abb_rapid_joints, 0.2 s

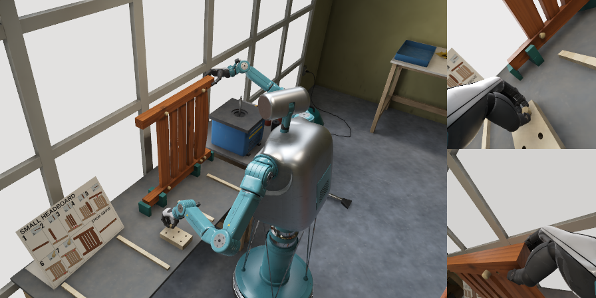R joints 91 50 -48 75 112 -56 43, 642 -216 543, 0 94 -34, 100 0 0, 38, tips 15 18 125, 19 72 126, 5 72 125. L joints 4 49 -13 111 28 -55 30, 456 356 51, 0 0 -100, -100 0 0, 7, tips 14 -36 123, 23 -61 126, 4 -56 123. Torso joints 242. Base. Camera -380 1364 1474, 40 -70 -59, -85 -53 6
T_ROB_R: MoveAbsJ [90.5,49.5,-48.5,75.1,112.1,-55.9,43.4], vmax, fine, tool0;
T_ROB_R: g_MoveTo 38.4;
T_ROB_R: Set_thumb [15.0,18.2,124.6];
T_ROB_R: Set_index [19.5,71.5,125.6];
T_ROB_R: Set_middle [4.5,71.8,125.2];
T_ROB_L: MoveAbsJ [3.9,49.4,-13.2,110.7,27.5,-54.6,29.8], vmax, fine, tool0;
T_ROB_L: g_MoveTo 7.3;
T_ROB_L: Set_thumb [13.7,-35.8,122.9];
T_ROB_L: Set_index [22.6,-60.6,125.5];
T_ROB_L: Set_middle [4.2,-55.6,123.2];
Set_torso [241.9];
Set_base [0.0,0.0,0.0];

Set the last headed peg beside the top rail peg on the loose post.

T_ROB_R: MoveAbsJ [90.5,49.5,-48.6,75.1,112.0,-55.9,43.4], vmax, fine, tool0;
T_ROB_R: g_MoveTo 23.6;
T_ROB_R: Set_thumb [17.0,56.1,111.9];
T_ROB_R: Set_index [19.6,46.5,117.6];
T_ROB_R: Set_middle [5.0,54.9,119.1];
T_ROB_L: MoveAbsJ [3.9,49.4,-13.2,110.7,27.6,-54.6,29.8], vmax, fine, tool0;
T_ROB_L: g_MoveTo 0.0;
T_ROB_L: Set_thumb [18.3,-56.5,115.1];
T_ROB_L: Set_index [19.7,-39.9,117.2];
T_ROB_L: Set_middle [4.1,-51.8,121.2];
Set_base [0.1,0.0,0.0];
